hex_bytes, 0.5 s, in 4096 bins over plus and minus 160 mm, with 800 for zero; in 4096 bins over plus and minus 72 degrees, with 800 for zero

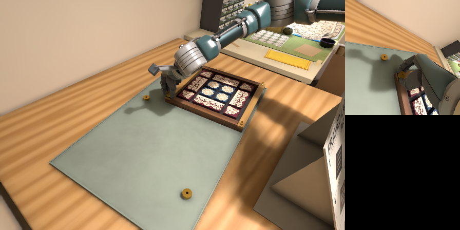R 3 473 654, -2 100 4, -37 -4 93, 12, tips 8 35 123, 25 58 125, 8 66 126, -10 43 56, -22 42 51. Base. Camera 522, 2 66 75, 100 -3 0

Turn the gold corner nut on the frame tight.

8157F97FE7FE8067F3FEF8278097F77F67F27FD7F97F17EE800800800800800800800800800
